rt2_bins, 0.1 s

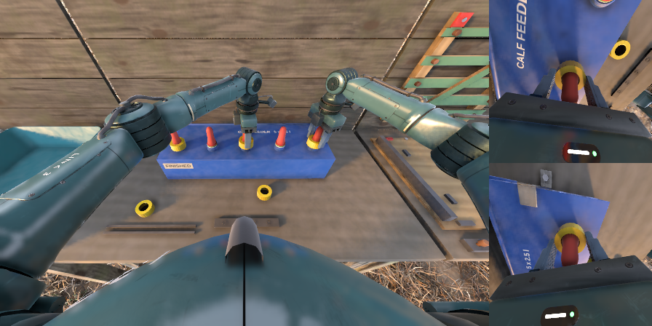R 581 -266 164, 2 1 -100, -92 -38 -2, 54. L 580 -8 164, 1 1 -100, -99 -12 -1, 54. Base. Head 0 48. Camera 107 0 555, 67 0 -74, 0 -100 0

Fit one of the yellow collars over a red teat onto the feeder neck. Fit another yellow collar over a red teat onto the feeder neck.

0 128 128 128 128 128 95 140 128 128 128 128 129 87 142 128 128 128 128 128
